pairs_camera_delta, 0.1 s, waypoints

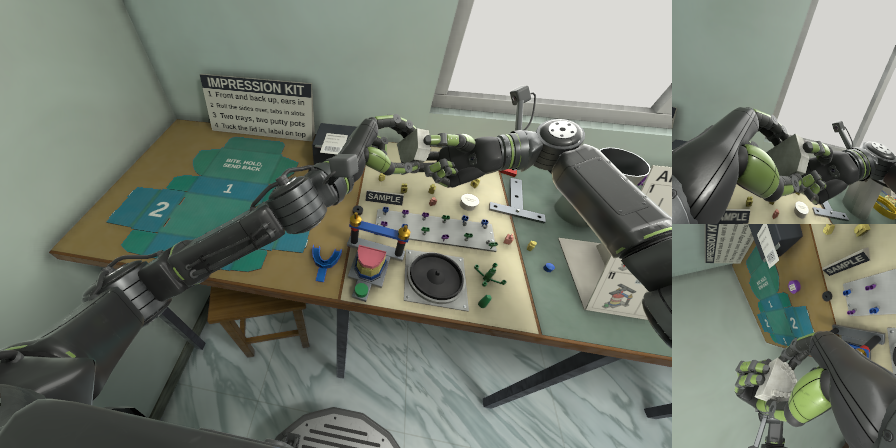R 141 -128 507, -91 -3 -41, -41 22 89, 46, tips 15 16 124, 24 78 126, 6 76 125, -10 43 56, -22 42 51. L 124 -127 498, 92 2 40, 7 97 -22, 42, tips 15 -17 124, 24 -74 125, 7 -75 125, -10 -40 61, -21 -39 55. Base. Camera 560, 0 -64 -77

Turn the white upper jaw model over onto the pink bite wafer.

R: position x=+0 y=+0 z=+0 rotation rx=+0.1 ry=+0.0 rz=-0.2 grip=+7 thumb thumb_x=+0 thumb_y=-5 thumb_z=+0 index index_x=+0 index_y=+4 index_z=+0 middle middle_x=+0 middle_y=+4 middle_z=+0 ring ring_x=+0 ring_y=+0 ring_z=+0 little little_x=+0 little_y=+0 little_z=+0 | L: position x=+0 y=+0 z=+0 grip=-14 thumb thumb_x=+1 thumb_y=-12 thumb_z=-2 index index_x=-1 index_y=+6 index_z=-1 middle middle_x=+0 middle_y=+6 middle_z=-2 ring ring_x=+0 ring_y=+0 ring_z=-3 little little_x=+0 little_y=-1 little_z=-2 | base forward=+0 left=+0 turn_left=+0.0
